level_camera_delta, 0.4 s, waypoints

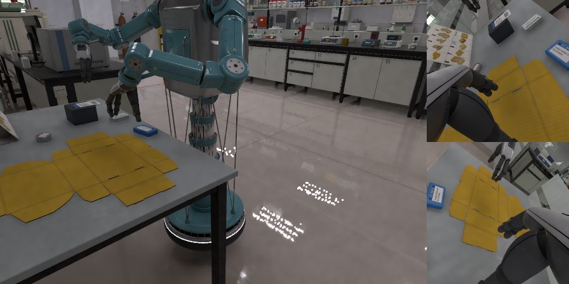R -539 229 1216, -1 100 0, 29 0 -96, 96, tips 15 -12 123, 21 106 124, 4 106 125. L -296 298 894, 0 100 0, 84 0 -54, 96, tips 15 12 123, 21 -106 124, 4 -106 125. Base. Camera 1247, 0 41 91, 100 1 0

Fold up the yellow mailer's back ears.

R500500500t500500500i500500500 L500500500 B555597521
